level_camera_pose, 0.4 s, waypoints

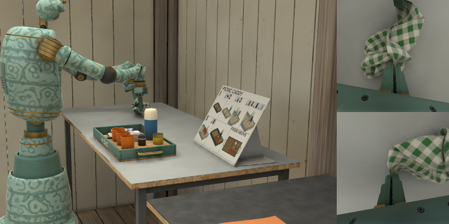R -159 485 2698, 4 100 5, 10 -5 99, 2. L -190 472 2836, 28 91 -31, -96 26 -9, 2. Base. Camera 556, 0 19 98, 100 0 0
R460621924504600505510495599002 L452618959528591469404526491002 B500500500

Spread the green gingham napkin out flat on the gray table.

R462608918501599513536488593000 L450606958531591473405527482000 B500501500
